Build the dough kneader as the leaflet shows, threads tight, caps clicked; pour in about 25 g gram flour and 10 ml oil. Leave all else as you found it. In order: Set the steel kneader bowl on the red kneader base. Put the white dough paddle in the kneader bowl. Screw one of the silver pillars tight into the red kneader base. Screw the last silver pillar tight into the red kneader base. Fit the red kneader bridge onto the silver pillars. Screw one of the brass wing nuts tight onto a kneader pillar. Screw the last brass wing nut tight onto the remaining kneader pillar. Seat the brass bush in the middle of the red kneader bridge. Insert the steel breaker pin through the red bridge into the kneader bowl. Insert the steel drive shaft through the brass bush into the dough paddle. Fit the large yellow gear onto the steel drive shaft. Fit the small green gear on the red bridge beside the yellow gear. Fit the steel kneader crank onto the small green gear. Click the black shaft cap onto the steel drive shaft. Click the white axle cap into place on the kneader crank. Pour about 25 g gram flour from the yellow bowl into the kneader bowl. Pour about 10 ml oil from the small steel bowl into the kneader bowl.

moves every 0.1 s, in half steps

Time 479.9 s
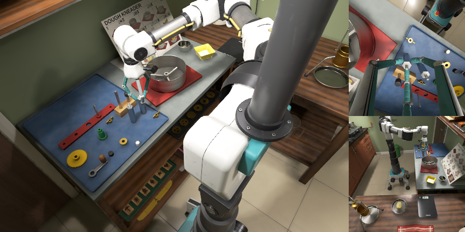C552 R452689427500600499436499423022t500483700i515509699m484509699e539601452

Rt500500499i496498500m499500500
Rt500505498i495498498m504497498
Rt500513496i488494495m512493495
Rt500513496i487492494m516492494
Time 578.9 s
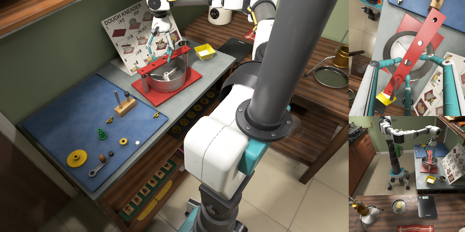C552 R478676480503600493435507575062t500478703i537526700m463526699e563598453

R497498499
R497498497
R498498494
R500500494
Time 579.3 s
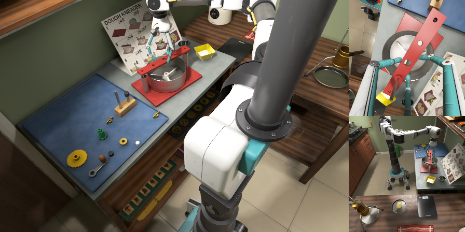C552 R478677480503600492435507575062t500478703i536526700m463526699e562598453

hold
hold
hold
hold
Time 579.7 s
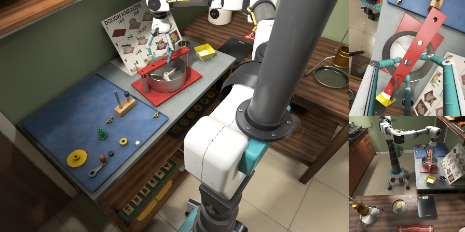C552 R478677480502600492435507575062t500478703i537526700m463526700e563598453

R501496497
hold
hold
R499502496503500497500
R498510494505500494500
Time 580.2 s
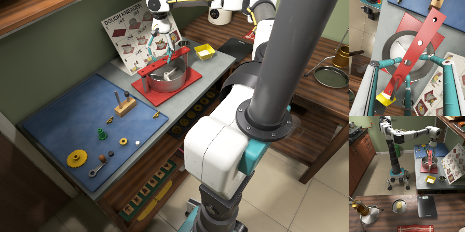C552 R478677480503600493435507575062t500478703i537526700m463526699e563599453

R498516494
R498518494503500495500
hold
R501504496
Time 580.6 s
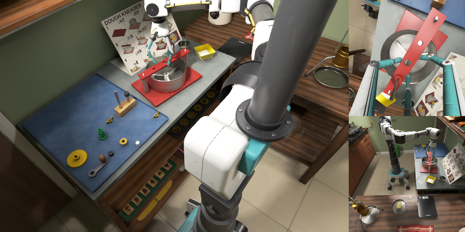C552 R478681480506600494435508575062t500478703i536526700m463526699e561600453

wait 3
R501500497t500506499i500497500m500497500
Rt500501500i500500501m500500501
Rt500499500i501500500m499500500
Rt500499500i502500500m498501500
Rt500498500i503501500m497501500
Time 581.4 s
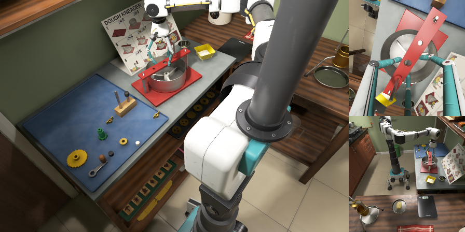C552 R478681480506600494435508576065t500476703i537527700m462527700e561600453

Rt500498500i503501500m497501500
Rt500491498i508502500m492502500
Rt500483497i512504500m488504500
Rt500481498i510502500m490502500
